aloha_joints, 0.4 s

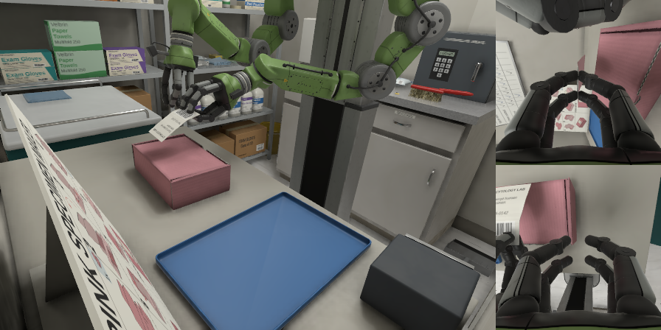R joints -8 -20 66 76 134 137 -128, 504 -112 1037, 24 13 -96, -3 -99 -14, 20, tips 19 -18 147, 18 18 146, -18 18 147, -18 -18 147. L joints -42 -43 61 80 108 56 -134, 526 7 1049, 95 -2 -31, -31 0 -95, 0, tips 19 4 146, 18 -6 146, -18 -6 146, -18 5 146. Torso joints 808. Base. Camera 884 654 1279, -58 -67 -46, -77 63 5
[-0.736, -0.754, 1.068, 1.389, 1.881, 0.978, -2.331, 0.00, 0.019, 0.004, 0.146, 0.018, -0.006, 0.146, -0.018, -0.006, 0.146, -0.018, 0.005, 0.146, -0.142, -0.353, 1.157, 1.333, 2.345, 2.384, -2.240, 0.16, 0.019, -0.018, 0.147, 0.018, 0.018, 0.146, -0.018, 0.018, 0.147, -0.018, -0.018, 0.147, 0.808, 0.000, 0.000, 0.000]

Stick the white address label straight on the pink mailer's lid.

[-0.726, -0.729, 1.039, 1.364, 1.874, 0.949, -2.297, 0.00, 0.019, -0.010, 0.137, 0.018, 0.015, 0.134, -0.018, 0.017, 0.132, -0.018, -0.017, 0.133, -0.171, -0.254, 1.118, 1.252, 2.339, 2.362, -2.206, 0.16, 0.019, -0.018, 0.147, 0.018, 0.018, 0.146, -0.018, 0.018, 0.147, -0.018, -0.018, 0.147, 0.808, 0.000, 0.000, 0.000]
